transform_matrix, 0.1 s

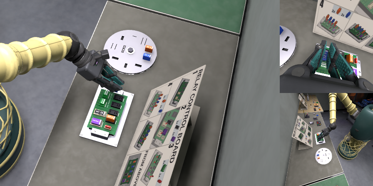R 765 -137 106, 70 -18 -69, -24 -97 0, 12. Camera 765 -838 1296, 6 49 -87, 100 2 8
matrix: 0.669 -0.245 0.702 0.765 -0.170 -0.970 -0.176 -0.137 0.724 -0.002 -0.690 0.106; gripper: 0.012

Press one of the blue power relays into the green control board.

matrix: 0.666 -0.253 0.702 0.766 -0.170 -0.968 -0.187 -0.173 0.726 0.005 -0.687 0.102; gripper: 0.000
